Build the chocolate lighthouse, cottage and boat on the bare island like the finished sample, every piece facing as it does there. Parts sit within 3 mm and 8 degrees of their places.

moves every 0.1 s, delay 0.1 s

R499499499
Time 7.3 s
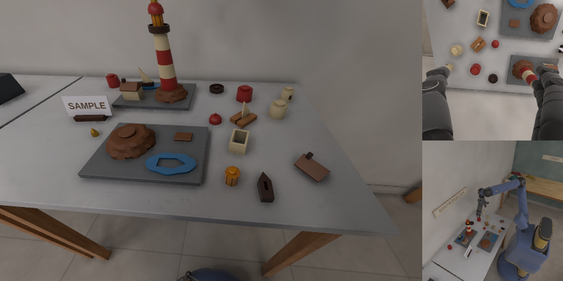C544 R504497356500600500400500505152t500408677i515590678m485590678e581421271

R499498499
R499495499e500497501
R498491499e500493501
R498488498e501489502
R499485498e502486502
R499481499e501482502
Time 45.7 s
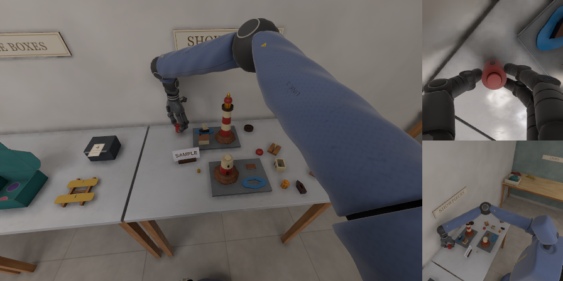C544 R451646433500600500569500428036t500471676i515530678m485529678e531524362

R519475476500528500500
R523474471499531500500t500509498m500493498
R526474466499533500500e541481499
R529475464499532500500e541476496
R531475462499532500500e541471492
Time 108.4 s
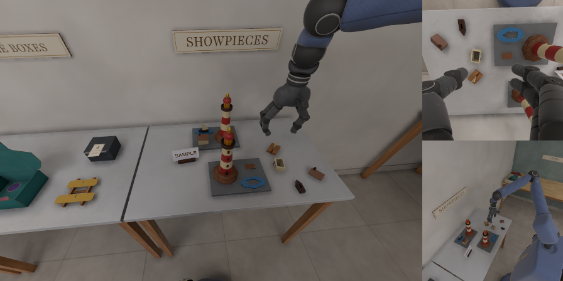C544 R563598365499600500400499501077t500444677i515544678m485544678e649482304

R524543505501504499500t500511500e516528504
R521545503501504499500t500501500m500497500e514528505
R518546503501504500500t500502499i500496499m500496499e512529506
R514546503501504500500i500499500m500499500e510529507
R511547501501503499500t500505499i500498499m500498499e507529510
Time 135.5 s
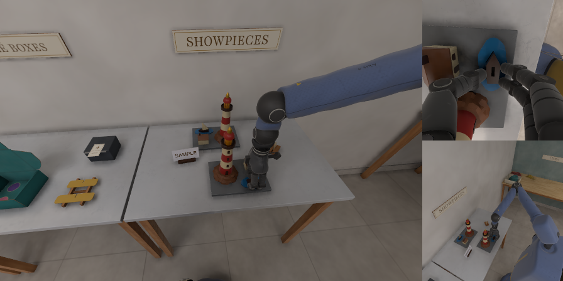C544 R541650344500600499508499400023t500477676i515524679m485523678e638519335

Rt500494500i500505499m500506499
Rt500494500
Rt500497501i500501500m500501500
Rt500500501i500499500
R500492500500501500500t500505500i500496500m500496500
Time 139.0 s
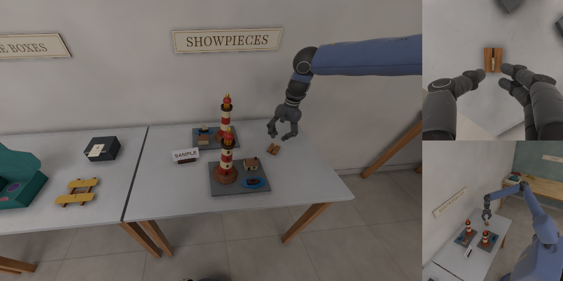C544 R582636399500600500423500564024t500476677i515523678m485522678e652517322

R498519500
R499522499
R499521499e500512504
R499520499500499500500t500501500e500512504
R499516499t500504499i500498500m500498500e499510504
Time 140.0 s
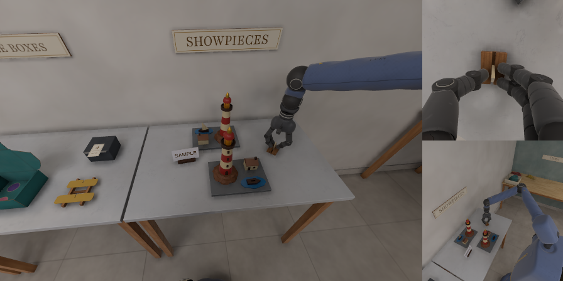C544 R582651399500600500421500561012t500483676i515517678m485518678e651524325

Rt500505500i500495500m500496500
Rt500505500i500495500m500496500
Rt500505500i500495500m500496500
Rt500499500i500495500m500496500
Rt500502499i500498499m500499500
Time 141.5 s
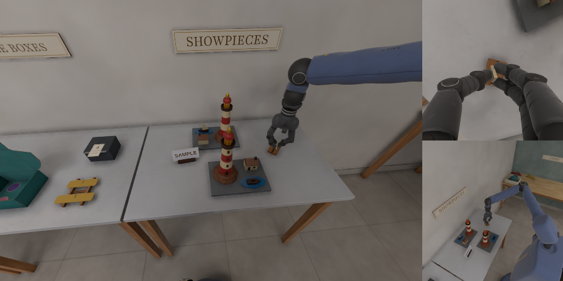C544 R580641389504600499405504532001t500489676i515511678m485513678e651516322

R486489467499470496500e498487497
R483490464499470497500e496488498
R481490464499470497500e496488499
R479491463500470496500e494489501
R478492464501470496500e493490502
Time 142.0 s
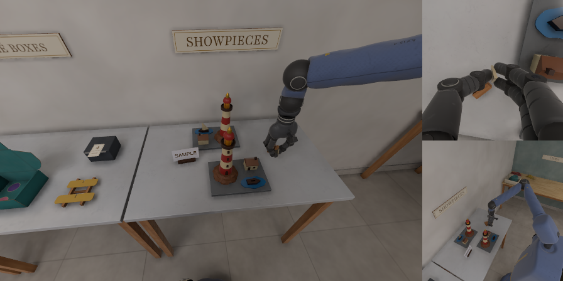C544 R571636370510599504404511475001t500489676i515511678m485513678e649508321

R476494465500470497500e491492504
R474496467500470497500e489493507
R473497468502470497500e487493508
R472499470502470497500e487494510
R472500474502470498500e487498510
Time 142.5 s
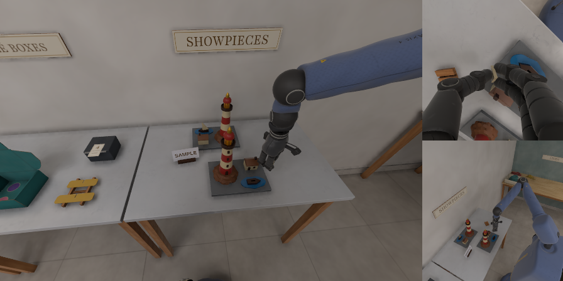C544 R558635353512598514434518428001t500489676i515511678m485513678e641502326

R472502477502470498500e489501511
R473503480502469499500e490504510
R476503483502471499500e494506508
R485502489502482500500e499506503
R493501495501492500500
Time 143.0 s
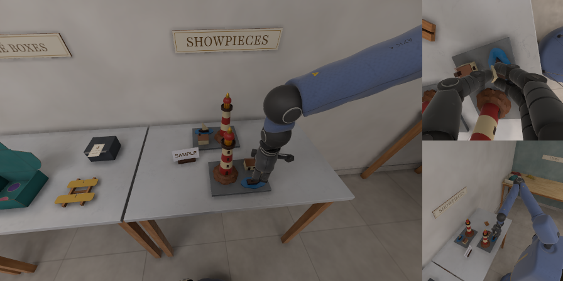C544 R545637344506597523477524406001t500489676i515511678m485513678e634502332

R497500498500496500500
R498500498500497500500
R498499499500498501500
R497499499500498500500
R497500498501497500500
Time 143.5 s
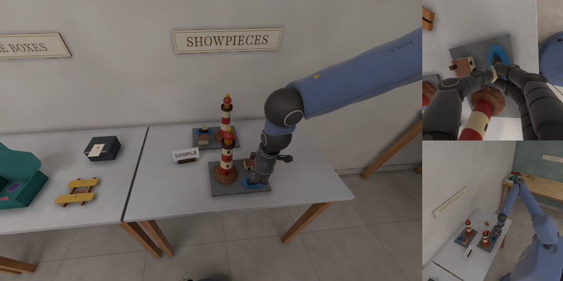C544 R544637344504597523482524404001t500489676i515511678m485513678e635503332

R497500498501497500500
R497499498500497500500
R497499498500497500500
R497499499501497500500
R497500499501497500500
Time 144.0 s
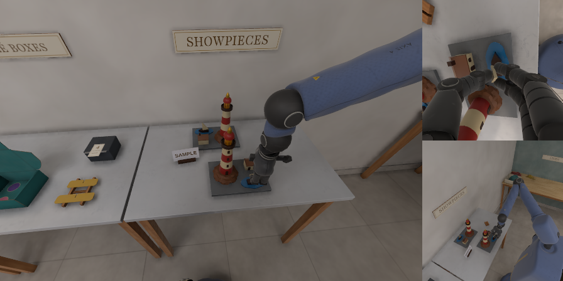C544 R543637343503597524488524404001t500489676i515511678m485513678e635504332

R497500498500497500500
R497499498500497500500e503499497
R492501496500496500500e488481500
R486504494499495500500e465454501
R487503494499495500500e451436496
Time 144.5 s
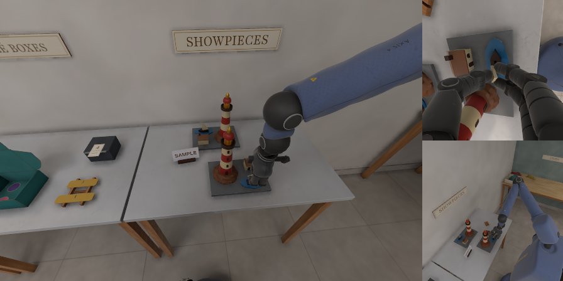C544 R540639342501597524494524403001t500489676i515511678m485513678e631500333

R496499498500497500500e447429487
R506495502501499500500e448430479
R509494504e466452480
Re490482489
R502498500
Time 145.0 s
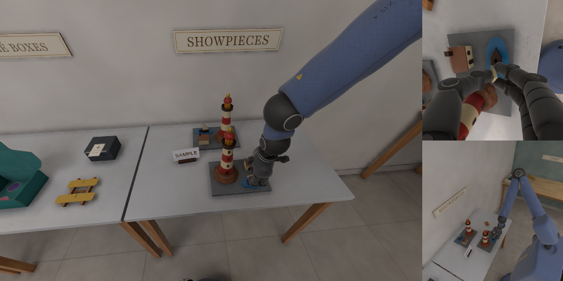C544 R542638343501597526498526403001t500489676i515511678m485513678e604466328

R500499500500500500500
hold
Ri500495498m500497499
hold
hold
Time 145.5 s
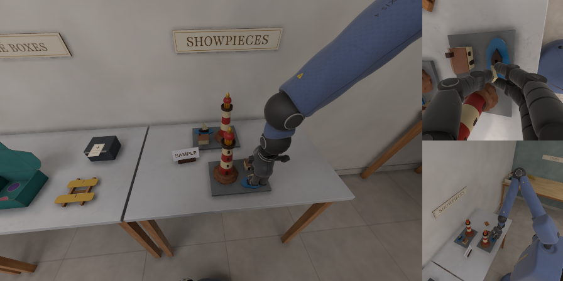C544 R542638343501597525498525403001t500489676i515511678m485513678e603465326

hold
hold
R499500499e504503506
Re504504509
Re504504511
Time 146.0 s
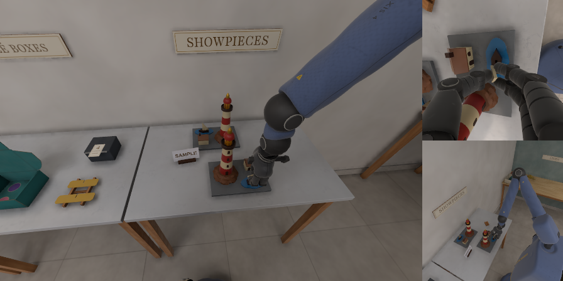C544 R542640343501597525498525403001t500489676i515511678m485513678e603467327

Re505504512
Re505504514
Re505505515
Re505505515
Re505505515
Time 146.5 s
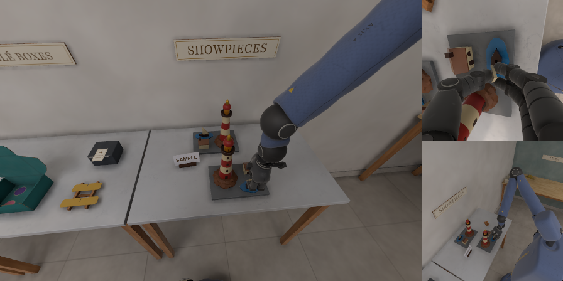C544 R542649343500597525498525403001t500489676i515511678m485513678e603477336

Re505506515
Re506506514
Re506506513
Re506506512
Re506506511
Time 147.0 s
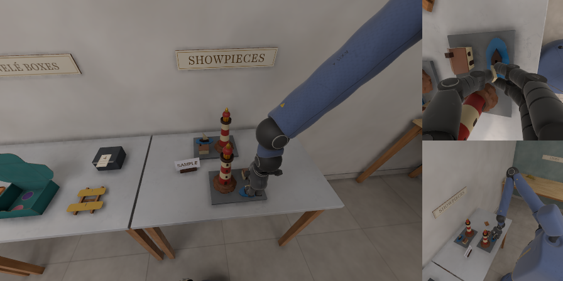C544 R542661343501597525498525403001t500489676i515511678m485513678e604490343

Re506505510
Re506504508
Re506504506
R499498499e506503504
Re507503502
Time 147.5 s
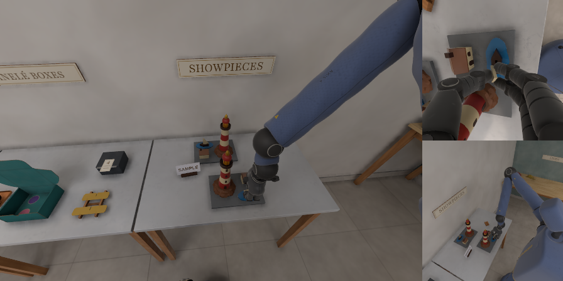C544 R541669343501597525498525403001t500489676i515511678m485513678e605501348

hold
R499498498e504501500
Re504501500
hold
hold
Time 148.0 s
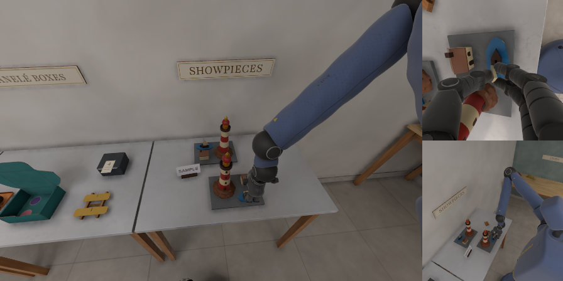C544 R541671342500597525498525403001t500489676i515511678m485513678e605502348

hold
R501502499500498500500e516510497
R502506498500497501500e528519495
R503506498500497501500e531521494
R503504498500498501500e526518494
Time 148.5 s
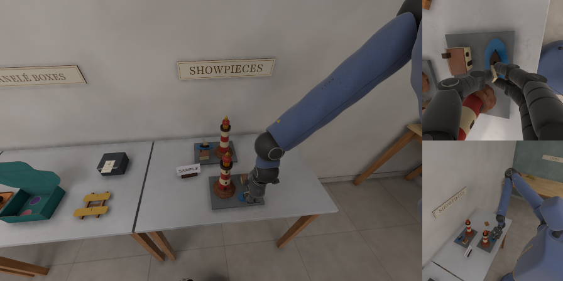C544 R542673342499597525501525403001t500489676i515511678m485513678e610506348

R500502499e517512496
hold
R498499499
hold
hold
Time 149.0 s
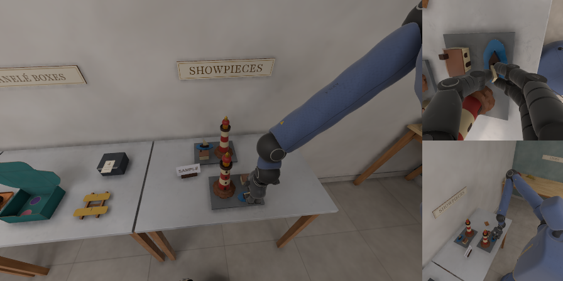C544 R543674342498597525502525403001t500489676i515511678m485513678e615511347

hold
R500502499e510509498
R499505499e513516499
R499506499499499500500e517519497
R499504499e516518496
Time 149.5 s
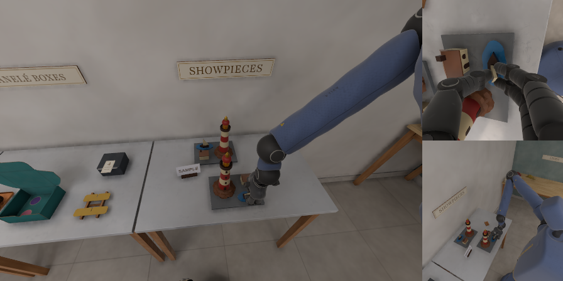C544 R543676342498597524502524403001t500489676i515511678m485513678e619516347

R499502496500500500500e516517496
R499499496499500500500e514515495
R499499500492500499500e520517492
R498500505485500498500e526523490
R498501509481500498500e522529492
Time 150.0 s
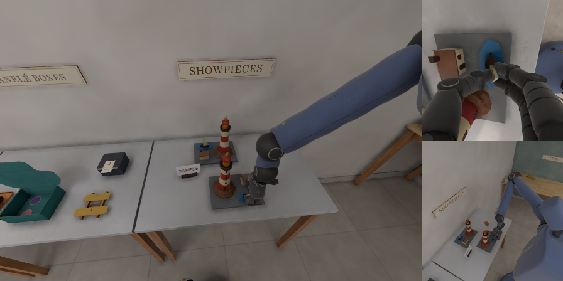C544 R543677342499599513503513401001t500489676i515511678m485513678e628525344

R498501509481501498500e518531495
R499499506489501499500e510520497
R498499501496500499500e502508500
hold
hold
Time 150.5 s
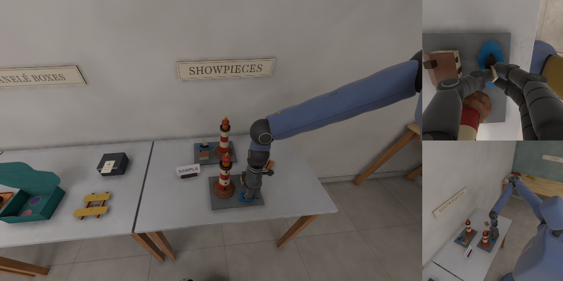C544 R542678344501600494502494400001t500489676i515511678m485513678e631533343

hold
R500502501498500500500e505508498
R499503502495500500500t500503499i500496498m500497499e504514499
R499502501t500501500i500499500m500499500e504510499
Rt500499500i500501500m500501500e502505499
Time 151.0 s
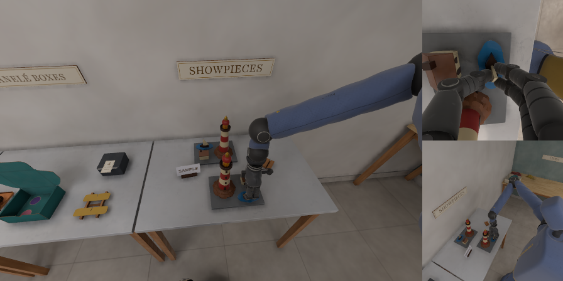C544 R542679345501599490502490401002t500488677i515511678m485514678e632536343

Rt500498500i500503500m500502500
Rt500497500i500504500m500504500
Rt500496500i500504500m500505500
Rt500495500i500505500m500503500
Rt500496500m500501500
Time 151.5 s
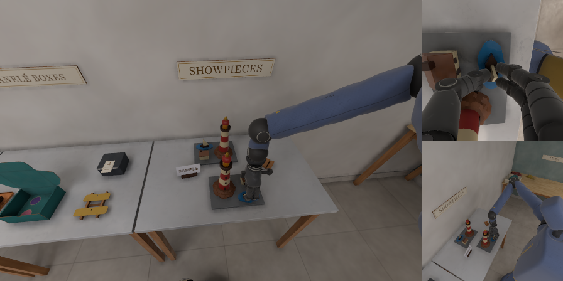C544 R542679345501600490502490401011t500483677i515516678m485518678e632536343

hold
hold
R499497499t500496500i500504500m500503500
R499489499t500488500i500512500m500511500
R499480499t500483500i500517500m500517500
R499469499
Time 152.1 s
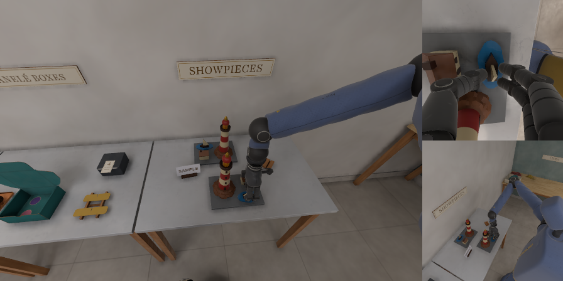C544 R542676345501600490502490400029t500474677i515525678m485525678e633533342

R501462499m500508500e506474490
R510461500501500500500
R520462502503500500500
R527465502504500500500
R529467502504500500500
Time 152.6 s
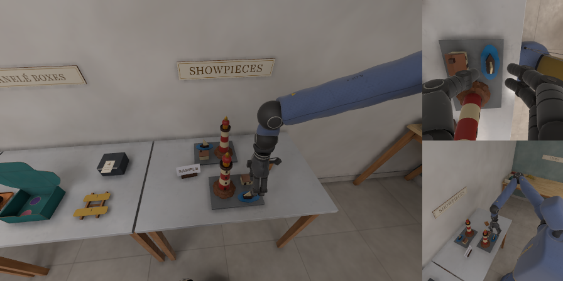C544 R549657345501600494502494400050t500463677i515536678m485535678e644520331

R527473502504500500500e531485467
R521480501504500500500e525489472
R510489501
hold
R498499500
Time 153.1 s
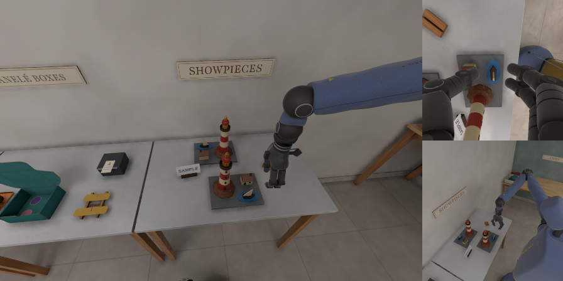C544 R559646347500600500502500400050t500463677i515536678m485535678e652515321

hold
hold
hold
hold
hold
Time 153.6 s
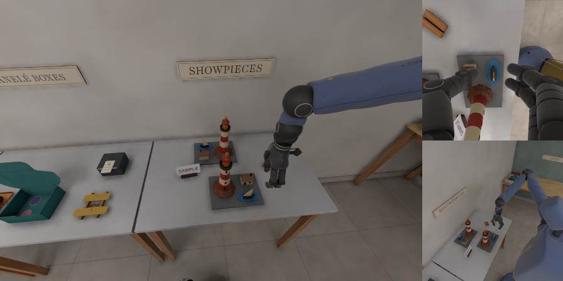C544 R560646347500600500502500400050t500463677i515536678m485535678e653514320

hold
hold
hold
hold
hold
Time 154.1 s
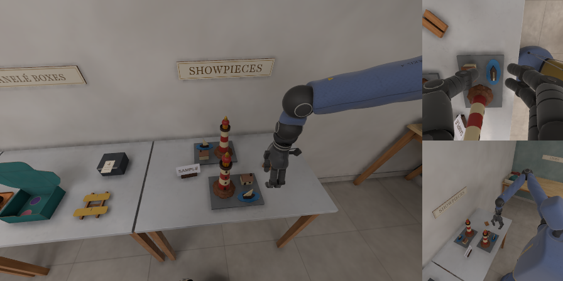C544 R560647347500600500502500400050t500463677i515536678m485535678e652514320

hold
hold
hold
hold
hold
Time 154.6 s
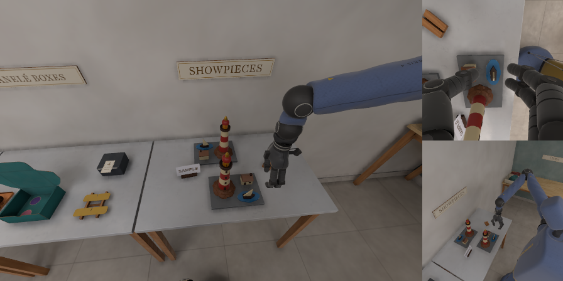C544 R560647347500600500502500400050t500463677i515536678m485535678e652514320

done
